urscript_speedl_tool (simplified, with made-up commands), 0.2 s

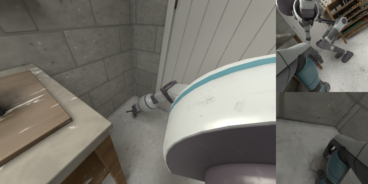R -46 938 763, 0 100 0, -12 0 99, 31, tips 23 22 137, 25 92 135, 9 55 85. L -338 463 -623, 23 93 29, -58 37 -73, 70, tips 21 -13 153, 30 -104 155, 6 -104 155. Base. Head -68 38. Camera 958, 0 62 79, 100 0 0

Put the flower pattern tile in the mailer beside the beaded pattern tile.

right: speedl(in_tool([0.000, 0.000, -0.075, 0.00, 0.00, 0.00]), a=5)
right: rq_move(222)
right: set_thumb([0.000, 0.005, -0.002])
right: set_index([-0.001, -0.005, 0.000])
right: set_middle([0.001, -0.001, -0.009])
left: speedl(in_tool([0.000, 0.000, 0.000, 0.00, 0.00, 0.00]), a=5)
left: rq_move(104)
left: set_thumb([0.000, 0.000, 0.000])
left: set_index([0.000, 0.000, 0.000])
left: set_middle([0.000, 0.000, 0.000])
set_base([0.000, 0.000, 0.00])
set_head([0.00, 0.00])
